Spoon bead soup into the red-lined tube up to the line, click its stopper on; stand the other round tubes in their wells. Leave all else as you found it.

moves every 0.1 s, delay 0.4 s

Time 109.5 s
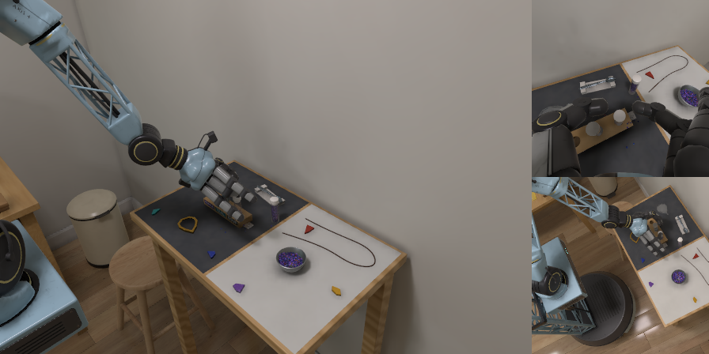C534 R474657483575562523530499404037t500469658i530624657m500529660r470624657e367515447

R507503496500497500500
R507504496501498500500
R507504497501497501500e520499488
R507504496500497501500e526497482
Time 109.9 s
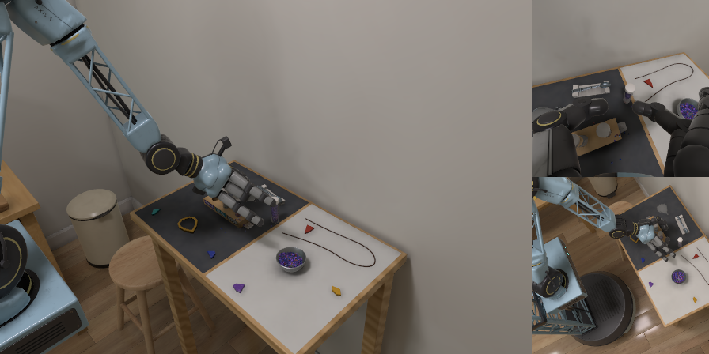C534 R482659479573561531539499408037t500469658i530624657m500529660r470624657e381514442

R507503496500498500500e527496479
R506504496500498500500e528498479
R506504496500497500500e528499478
R507503496e528499477
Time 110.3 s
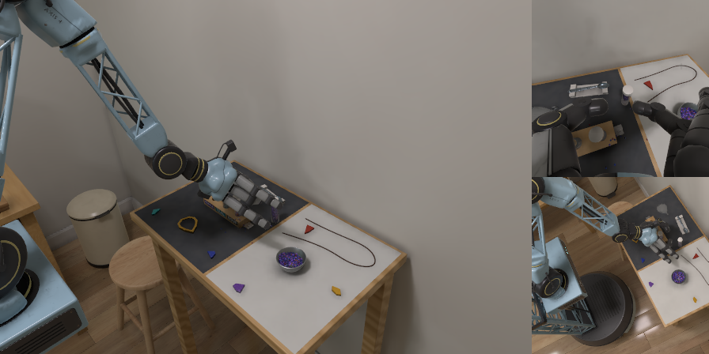C534 R485660478572561533542500409037t500469658i530624657m500529660r470624657e387514440

R507503497501497500500e527499477
R507504497501497501500e527501477
R507504497500497501500e527502476
R506503497500498500500e526502476
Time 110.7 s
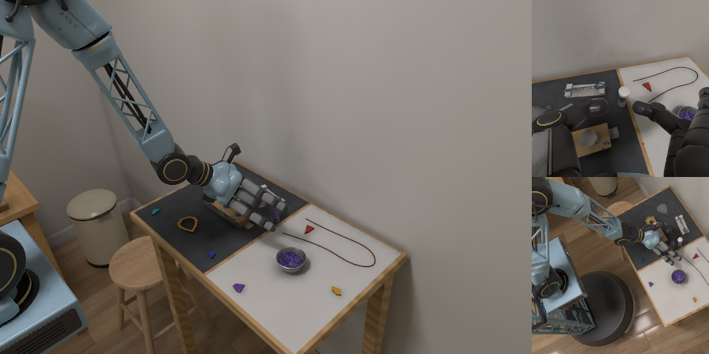C534 R488661477571561535545499411037t500469658i530624657m500529660r470624657e398513432

R504502498e517502483
R502501499501499500500e508501492
hold
hold
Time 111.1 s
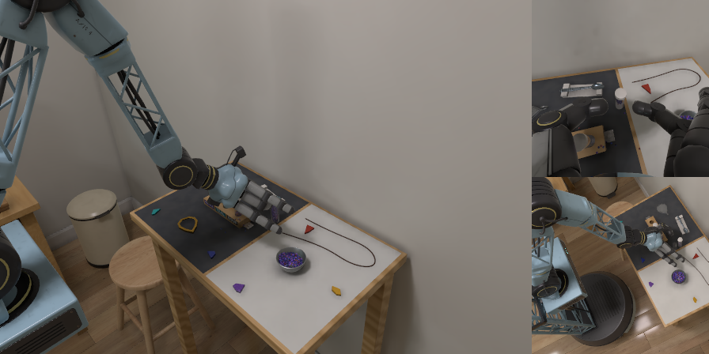C534 R491663476570561537548499412037t500469658i530624657m500529660r470624657e409513424

hold
hold
R503505502
R507511504
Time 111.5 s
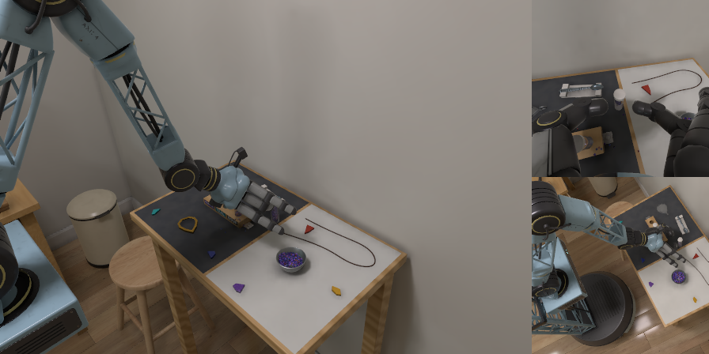C534 R491663476569561539549500413037t500469658i530624657m500529660r470624657e413514420

R513518507e523515506
R516521509e528518505
R515519507e526517505
R511513506e518512505
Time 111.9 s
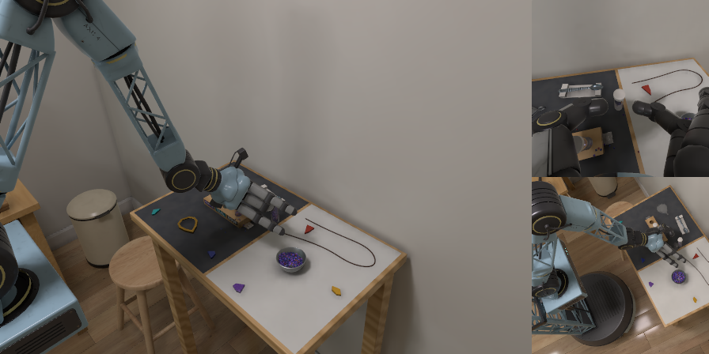C534 R492664476569561539549500413037t500469658i530624657m500529660r470624657e414514420

R505506504
hold
hold
hold
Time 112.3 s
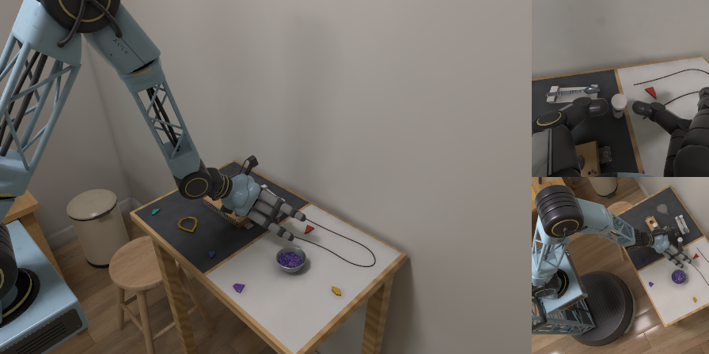C534 R498672479569561538548500413037t500469658i530624657m500529660r470624657e424521423

hold
Rt500502500m500499500
Rt500505500m500495500
hold
Rm500495500
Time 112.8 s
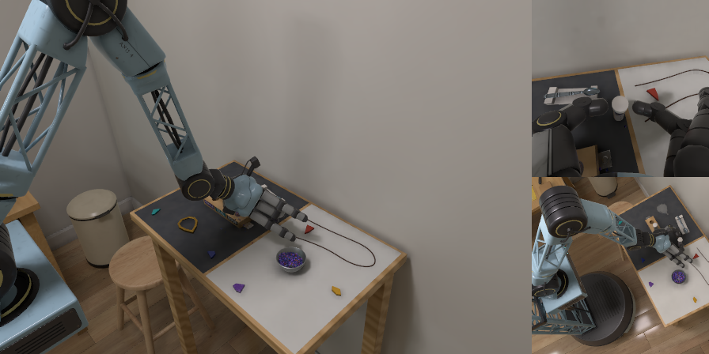C534 R499673480569561539549500413037t500469658i530624657m500529660r470624657e426522424

Rt500503500m500495500
Rm500495500
Rt500503500m500495500
Rt500503500m500495500
Rt500504500m500495500
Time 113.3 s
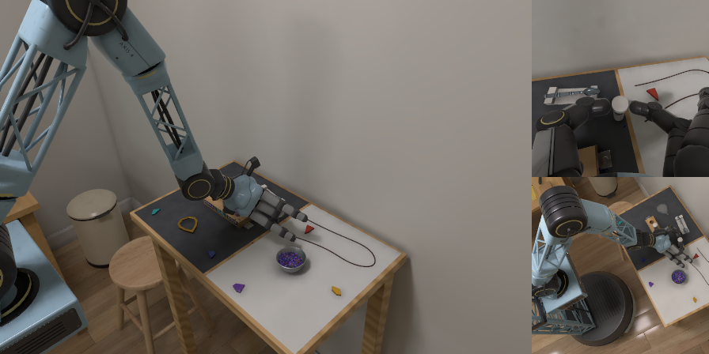C534 R499673480569561539549500413027t500473658i530624657m500524660r470624657e426522424

Rt500499500m500499500
Rt500502499i500498502m500496498r500498502
Rt500504497i500495505m500491495r500493506
Rt500507496i500493506m500488494
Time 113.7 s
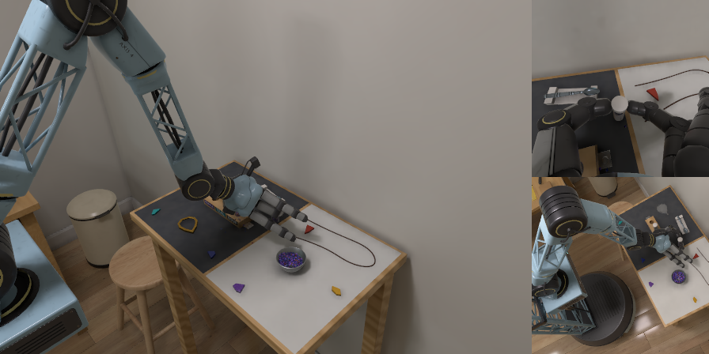C534 R499673480569561539549500413020t500476658i530624657m500519660r470624657e426522424

Ri500492506m500490494r500492506
Rt500508497i500492506m500489495r500492506
Ri500492506r500492506
Ri500492505r500492505
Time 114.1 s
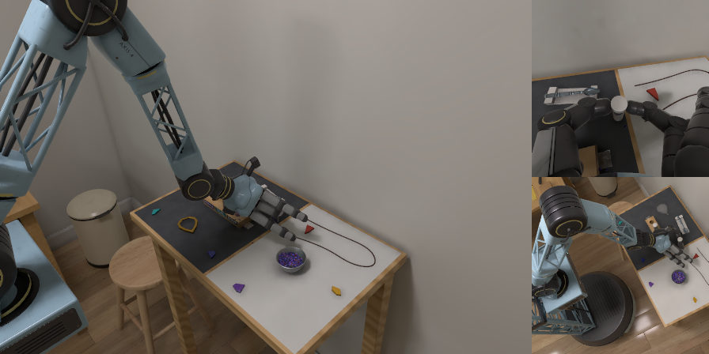C534 R499673480569561539549500413018t500476658i530622659m500517659r470621660e426522424

Ri500492505r500492505
R500499500i500492505r500492505
R500494500i500492505r500492505
R499487500i500492505r500492505
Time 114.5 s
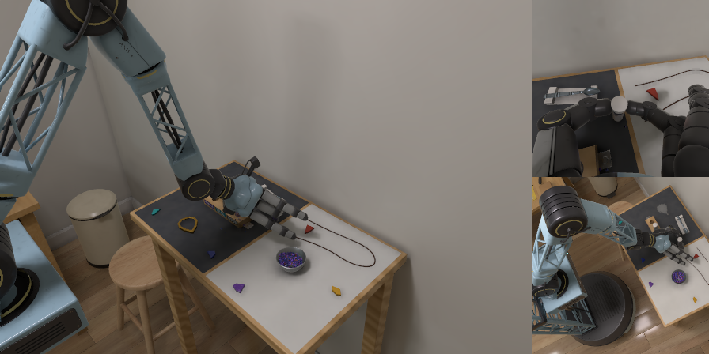C534 R499673480569561539549500413016t500477657i530613667m500517659r470612667e426522424

R496474502500501500500
R492462505500502500500
R488452508500503500500
R484448509499505500500i500499500r500500499
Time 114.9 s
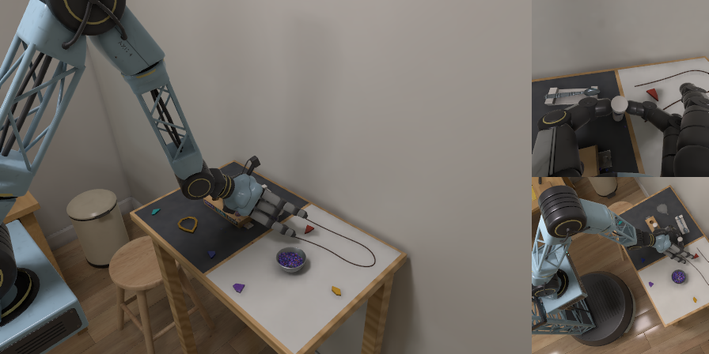C534 R499672480569561539549500413016t500477657i530603673m500517659r470602673e425522424

R482447511499506500500
R479449513500506500500
R477460515500507500500i500497501r500497501
R474472515500508500500
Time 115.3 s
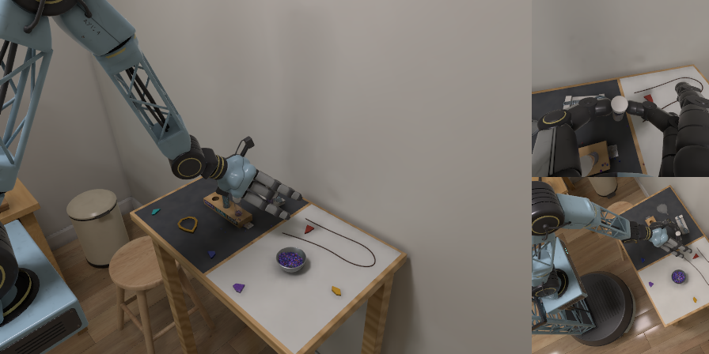C534 R495656482570561537546500411016t500477657i530599675m500517659r470598676e413513419

R470482518499509500500
R464491521499511500500
R458501524499513500500
R457518525499513500500
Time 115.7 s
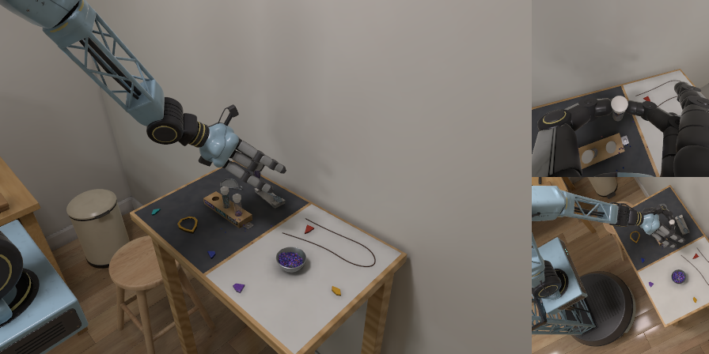C534 R486638486573561530538501407016t500477657i530597675m500517659r470597675e392504414

R460531522499512500500
R469544517499509500500
R476548514500507500500
R482548511500505500500
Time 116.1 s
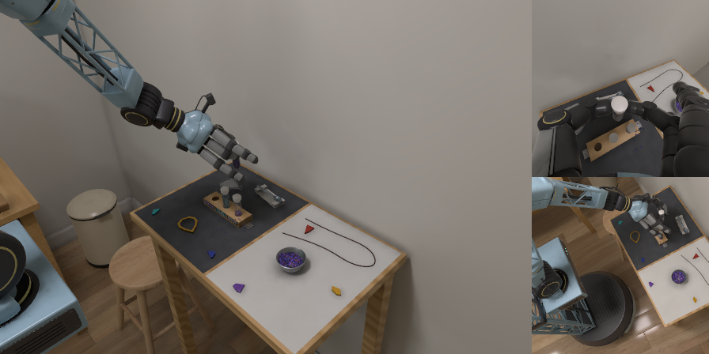C534 R471635494577561519524501403016t500477657i530595676m500517659r470595676e383503417

R484543509500504500500e511525541
R488532506500503500500e509520529
R492520504500502500500
R497508501
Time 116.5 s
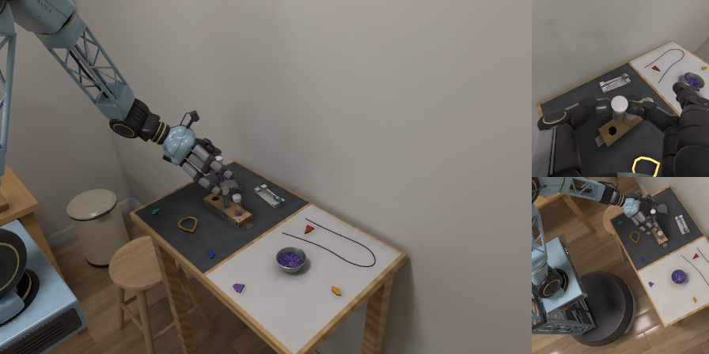C534 R459652500578561509511500401016t500477657i530595676m500517659r470595676e385510435

hold
hold
hold
hold
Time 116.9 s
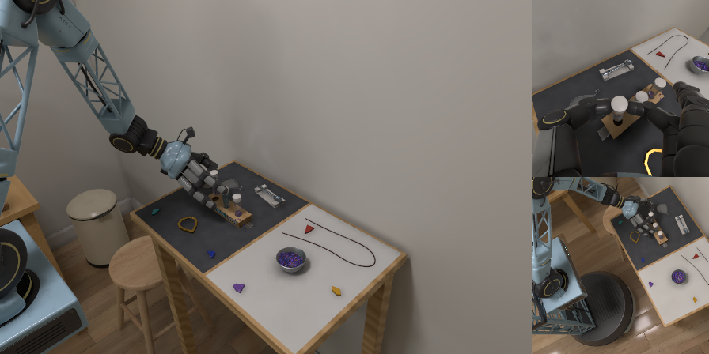C534 R455664502579561506507500400016t500477657i530595676m500517659r470595676e388519447

R498503500499500500500
R496506499498500499500
R496509499
R498509499
R500510499
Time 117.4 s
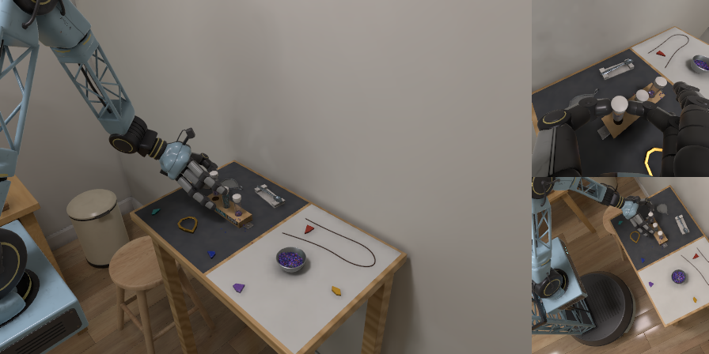C534 R455664502579561506508500400016t500477657i530595676m500517659r470595676e388519448

R500510500
R500510500
R500509500
R500506499
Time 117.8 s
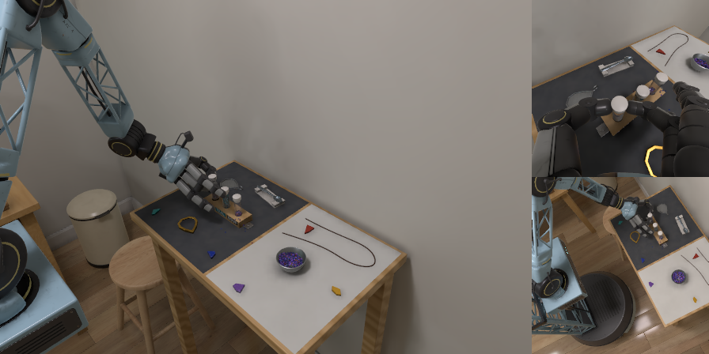C534 R454667502579561505508498400016t500477657i530595676m500517659r470595676e388521451

R500503500
hold
hold
Rt500504499m500494498
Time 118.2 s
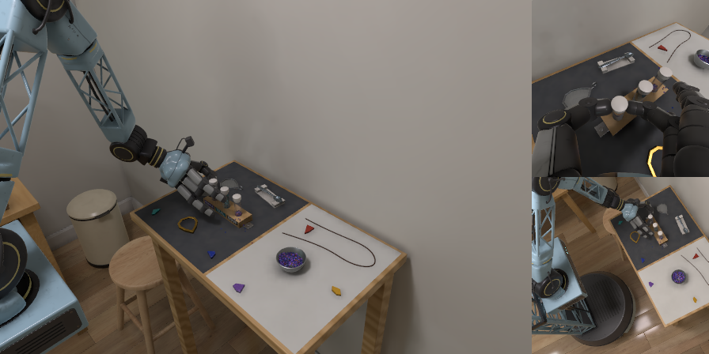C534 R454671502579561505508498400016t500477657i530595676m500517659r470595676e389524454

Rt500500501m500499500
Rt500499500m500501500
hold
Rt500499499
Rt500498500m500501500
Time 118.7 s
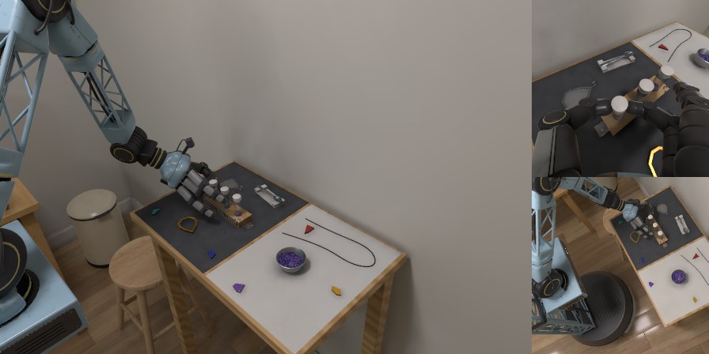C534 R454672502579560505508498400016t500477657i530595676m500517659r470595676e389524455

Rt500494500i500502499m500505500r500502499
Rt500490502i500515492m500511500r500515492
Rt500493500i500520489r500517491
Rt500497500i500522486m500506500r500517490
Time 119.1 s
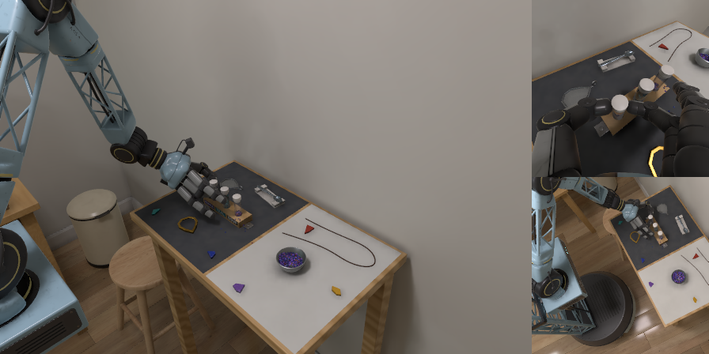C534 R454672502579561505508498400019t500476658i530595676m500519660r470595676e389524455

Ri500516489r500516489
Rt500501500i500511491r500513490
Rr500510492
hold
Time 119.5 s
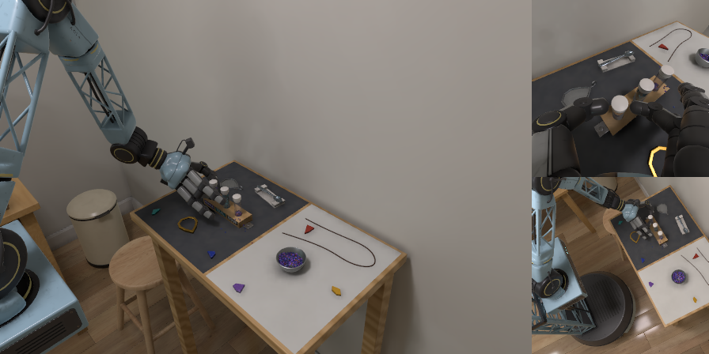C534 R454672502579561505508498400035t500469658i530606670m500527660r470606671e389524455

hold
Ri500501499r500501499
R500499500
hold
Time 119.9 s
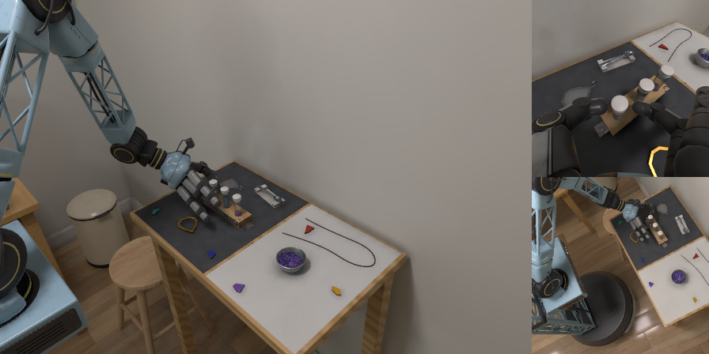C534 R454672502579561505508498400037t500469658i530623659m500529660r470622659e389524455

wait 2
R496495499t500504500m500497500
R490489499t500501500m500499500
R482480499501501500500t500503499i500496503m500495498r500497503
R478474497501503501500t500502500i500501500m500498500r500501500
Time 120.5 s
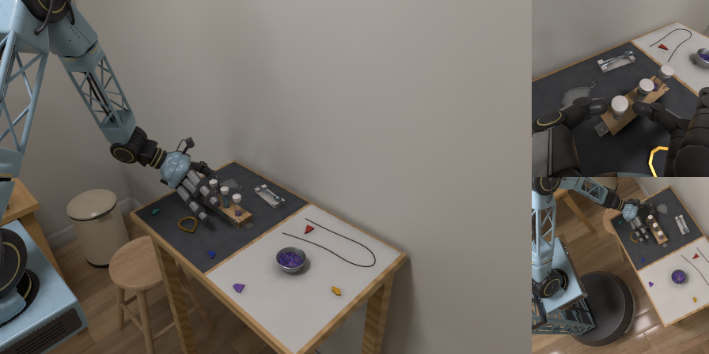C534 R454672502579561505508498400036t500469658i530624657m500529660r470624657e389524455

R485476494504509504500t500501499i500501500m500497499r500499500
R497482490506514506500t500504498i500496503m500494498r500498502
R507489488507517507500t500501500i500501500m500500501r500501499
R510491488508517507500t500501500i500499500m500498500r500503497
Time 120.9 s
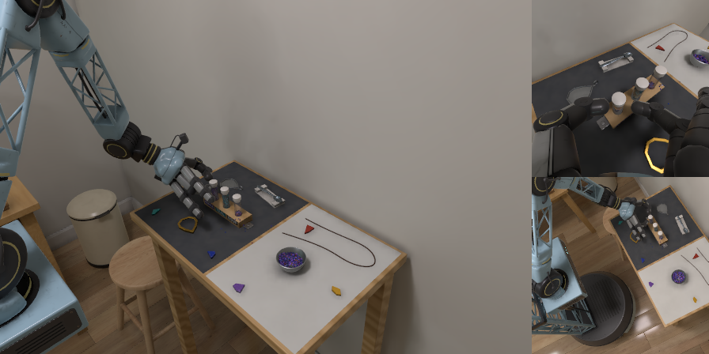C534 R449667502579561505507499400032t500471658i530623659m500526659r470624658e386521452

R510492487508517508500t500500501i500503497m500503502r500504496
R510492487508517508500t500500501i500505496r500504496
R510494487508517508500i500503497
R509495487508517507500i500503497r500503497
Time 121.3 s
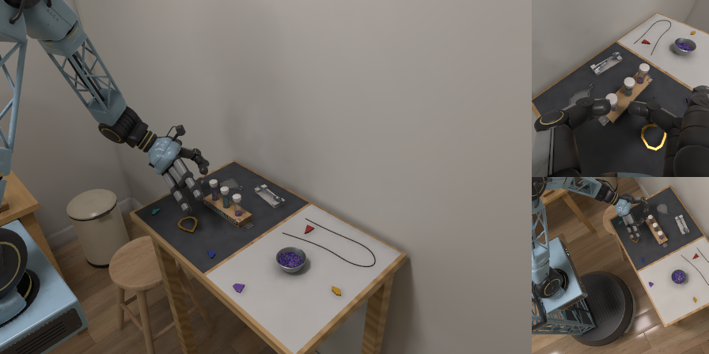C534 R447660497574567496488507401026t500473657i530620662m500523659r470621660e384515443

R510497487508517507500i500505496r500503497
R510498488508517507500i500503497
R510499488508517508500i500503497r500503497
R509500487508517508500i500505496
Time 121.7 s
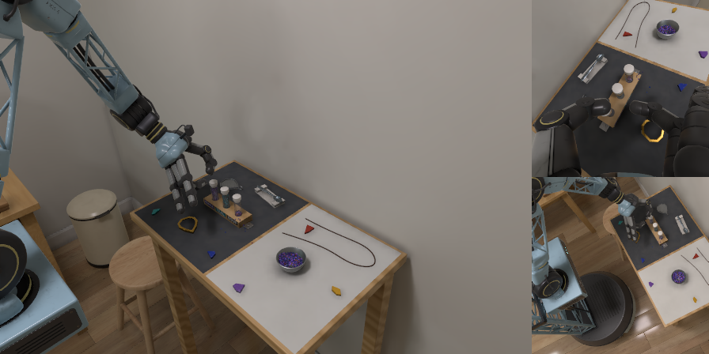C534 R451657492565575488464515408028t500473658i530620661m500525660r470621660e387512437

R510500487508517508500i500503497r500503497
R510500487508517507500i500503497r500503497
R510499487508517507500i500505496r500503497
R509500487508516508500r500503497
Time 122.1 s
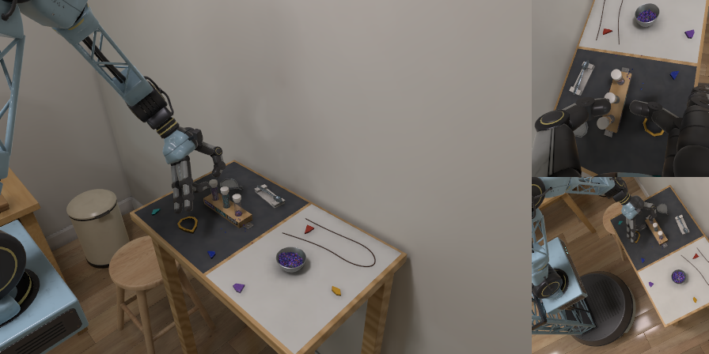C534 R455657487553583482442520421028t500473658i530618663m500525660r470619662e391511432

R510500488508516508500r500503497
R510501488508517508500
R510502487508517507500i500504497r500505496
R510505487508517507500
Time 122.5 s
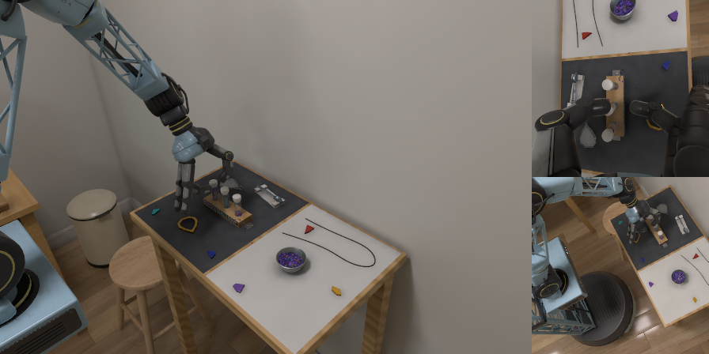C534 R458657482540590481423521439028t500473658i530619662m500525660r470617663e395510427

R510507487508516507500i500502498
R509510488508516508500r500505496
R509512487508517508500r500505496
R509515487508517508500
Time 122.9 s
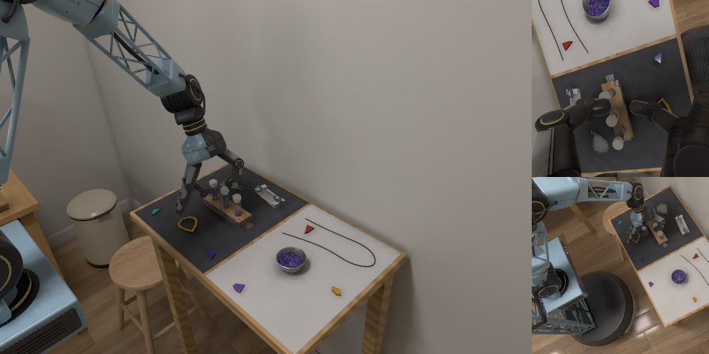C534 R462658477526595483410518461028t500473658i530623658m500525660r470617664e400509422

R510517487509517507500
R510518488509516507500r500502498
R509521494507514506500
R507524501505510505500
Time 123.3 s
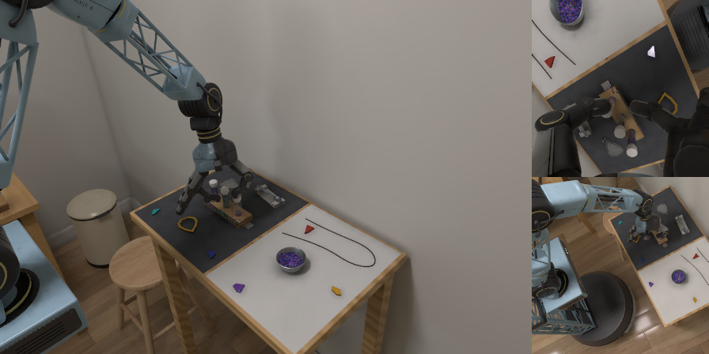C534 R466662473512599489402511485028t500473658i530625656m500525660r470623658e406510419

R504522507503506503500
R502516507
R501508506
hold
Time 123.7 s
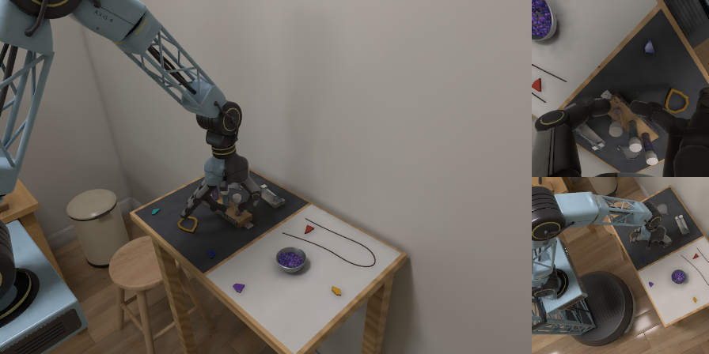C534 R469670470502600498400502507028t500473658i530625657m500525660r470623659e415513416

R500500500
hold
hold
hold
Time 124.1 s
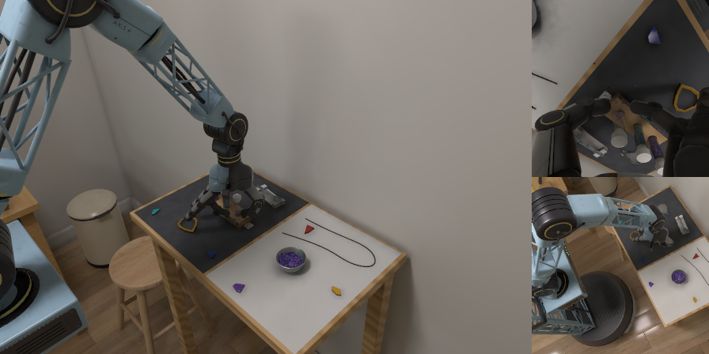C534 R470676472500600500401500510028t500473658i530625657m500525660r470623659e421517419

R501503503t500504500m500497500r500502498
R502506506t500505500m500495500
R502508507
R502508506t500504500m500495500
R501508504t500503500m500496500
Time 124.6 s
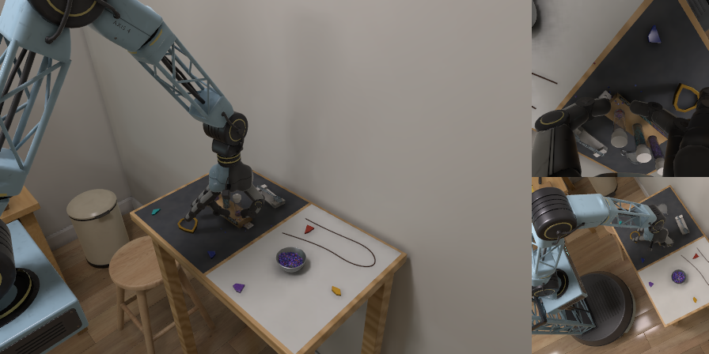C534 R470676472500600500401500510028t500473658i530625657m500525660r470623659e421517419

R501507502t500499500m500500501
R500506501t500501499i500498502m500497499r500502498
R500504500i500499500m500499500r500503497
R500503500i500499501m500497499r500502498
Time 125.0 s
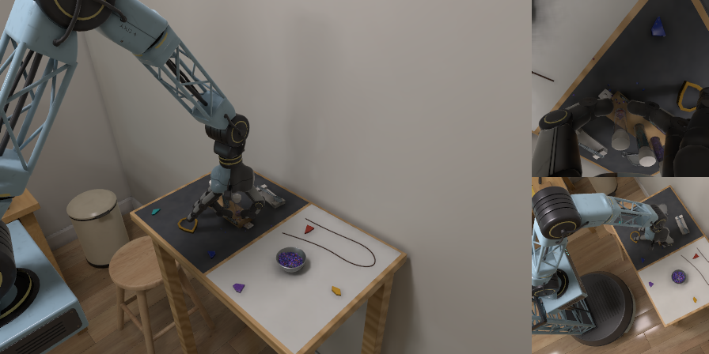C534 R471678475500600500401500510019t500478658i530625657m500520660r470622659e423519421

Rt500504498i500496503m500494497r500500499
Rt500500501i500501499m500499500r500503497
Rt500501501m500502501r500505496
Rr500503497
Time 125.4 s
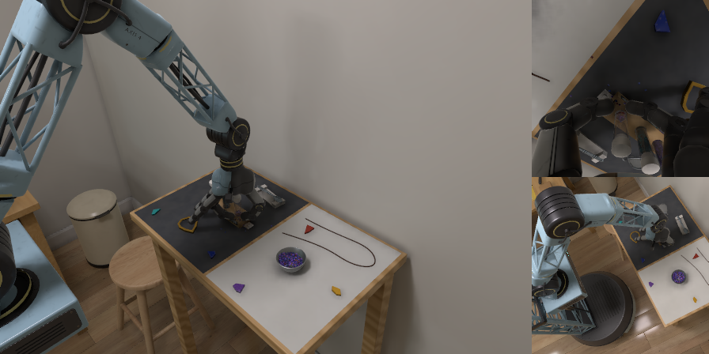C534 R471681475500600500401500510015t500479658i530624658m500517660r470622660e424521422

Rr500505496
hold
hold
hold
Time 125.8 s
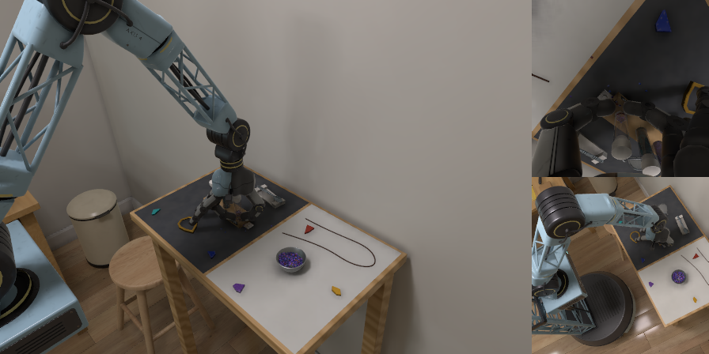C534 R471681475500600500401500510012t500480658i530623658m500515659r470620661e425521423

hold
hold
hold
Rt500504500m500497500
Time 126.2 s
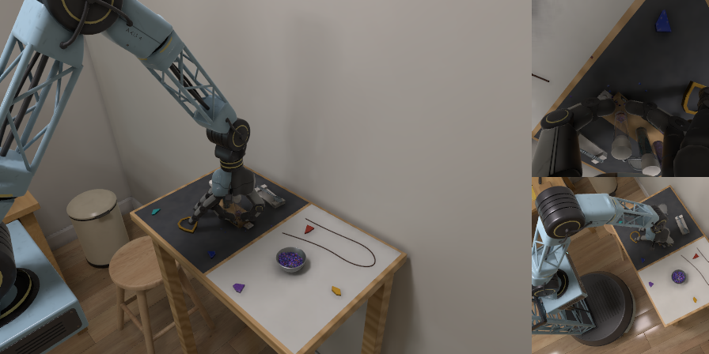C534 R471681475500600500401500510014t500480658i530624657m500517660r470625657e425521423

Rt500506500m500495500
hold
Rt500504500m500495500
Rt500504500m500495500
Rt500504500m500495500
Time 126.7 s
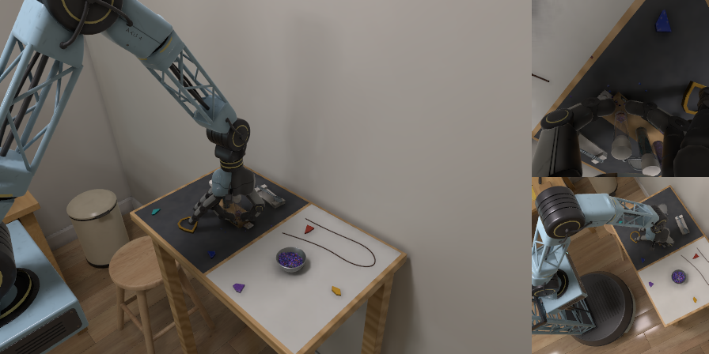C534 R471681475500600500401500510013t500481658i530624657m500517660r470625657e425521423

Rt500504500m500495500
Rt500504500m500495500
Rt500505500m500495500
Rt500505499m500494499
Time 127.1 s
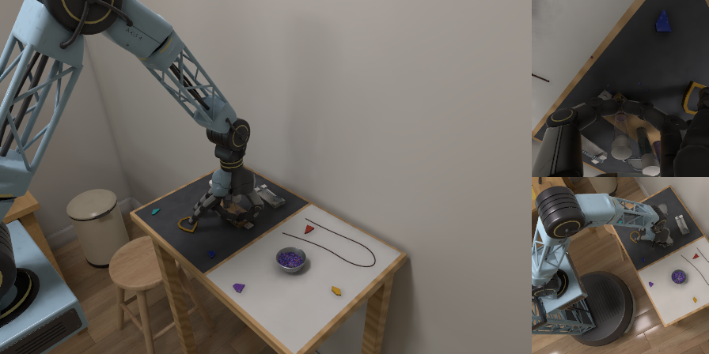C534 R471681475500600500401500510002t500486658i530624657m500511660r470625657e425521423

Rt500506499
Rt500503498i500499501m500495497r500499501
R500501500t500505496i500495504m500492495r500495504
Ri500493506m500491495r500493506
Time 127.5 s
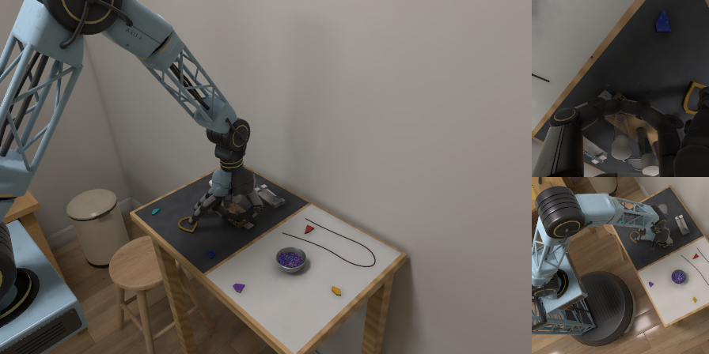C534 R471681475500600500401500510000t500489659i530624657m500508661r470625657e425521423

Ri500492506r500493506
Ri500492506r500492506
Ri500492506r500492506
Ri500492505r500492506
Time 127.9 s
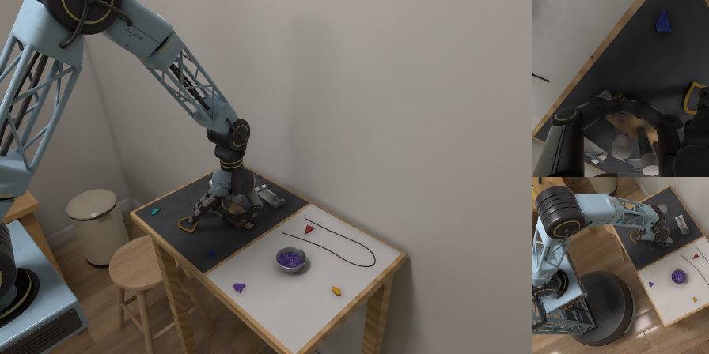C534 R471681475500600500401500510000t500490660i530623658m500508662r470624658e425521423

Ri500492505r500492505
Ri500492505
Ri500494504r500497502
Ri500494503r500496502
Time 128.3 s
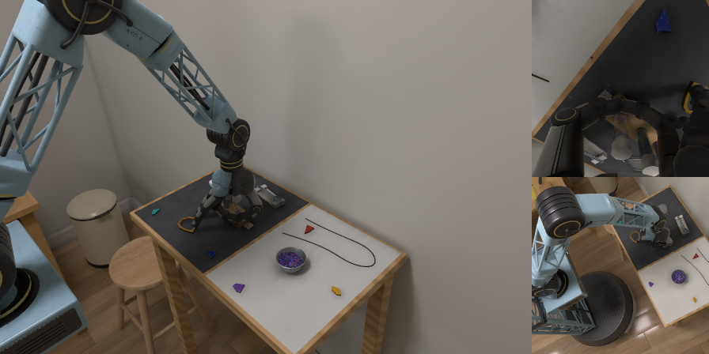C534 R471681475500600500401500510000t500490659i530614665m500508662r470614666e425521423

Ri500495503r500496502
Rr500497501
Rr500497501
Rr500497501
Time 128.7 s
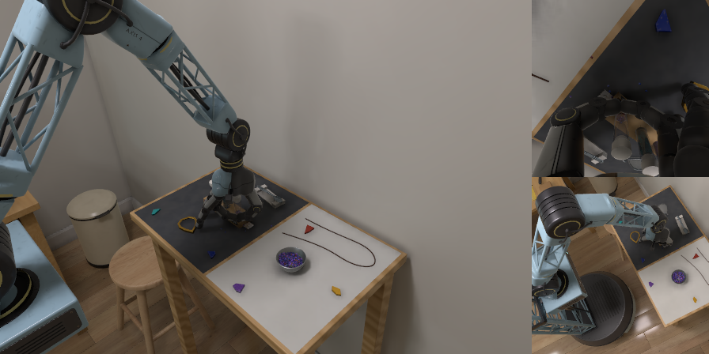C534 R471681475500600500401500510000t500490659i530605671m500508662r470606671e425521423

hold
hold
hold
hold
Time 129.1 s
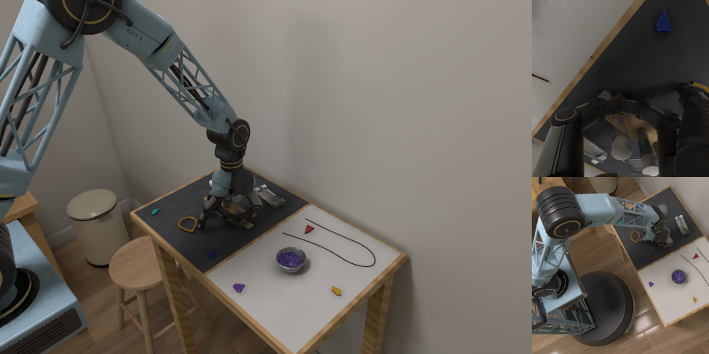C534 R471681475500600500401500510000t500490659i530600674m500508662r470602673e425521423

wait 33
R500498500
R500495500
R500492500
R500491499
R500489497
R499487496
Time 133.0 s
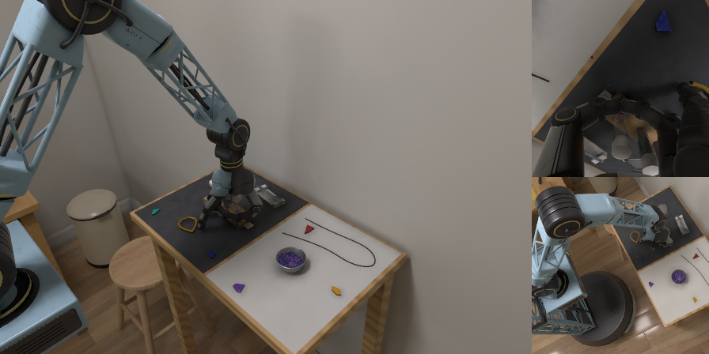C534 R471681475500600500401500510000t500490659i530600674m500508662r470600673e425521422

R499488495
R499491496
hold
R500498499
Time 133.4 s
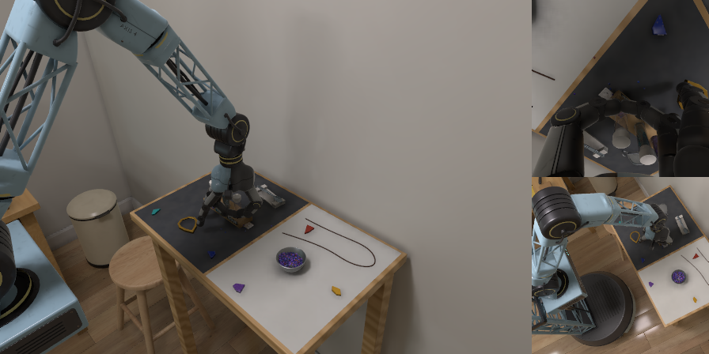C534 R471677475500600500401500510000t500490659i530600674m500508662r470600673e423519421

hold
hold
hold
hold
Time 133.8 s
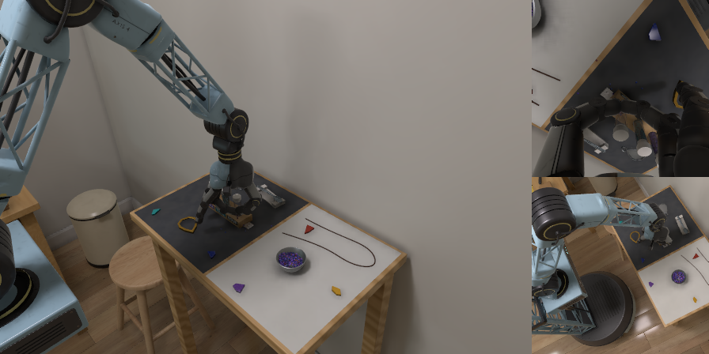C534 R471674473500600500401500510000t500490659i530600674m500508662r470600673e421517418

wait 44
R502500497
R506500493
R512500486
R517500481
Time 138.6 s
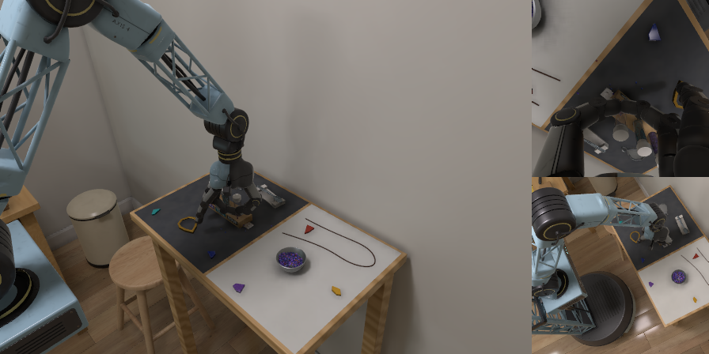C534 R471674473500600500401500510000t500490659i530600674m500508662r470600673e421517418

R524500473
R528500468e510501485
R532500464e511502483
R532500463e512503483
